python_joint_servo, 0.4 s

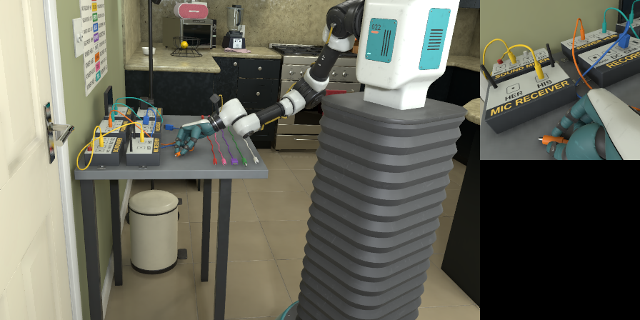R joints -19 36 97 -11 -29 116, 435 -444 867, 66 32 -68, 43 -90 0, 0, tips 15 35 125, 17 56 126, 7 44 66, -10 42 58, -22 41 53. Torso joints 415. Base. Camera 1056 767 1338, -55 -76 -34, -82 56 6
arm.servo_j([-0.335, 0.623, 1.694, -0.187, -0.511, 2.020])
arm.gripper.move(0.000)
arm.move_thumb(0.015, 0.035, 0.125)
arm.move_index(0.017, 0.056, 0.126)
arm.move_middle(0.007, 0.044, 0.066)
arm.move_ring(-0.010, 0.042, 0.058)
arm.move_little(-0.022, 0.041, 0.053)
torso.move(0.415)
base.move(0.000, 0.000, 0.000)

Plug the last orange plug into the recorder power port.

arm.servo_j([-0.333, 0.632, 1.693, -0.122, -0.476, 1.945])
arm.move_thumb(0.016, 0.044, 0.123)
arm.move_index(0.017, 0.048, 0.124)
arm.move_ring(-0.011, 0.042, 0.057)
arm.move_little(-0.021, 0.041, 0.053)
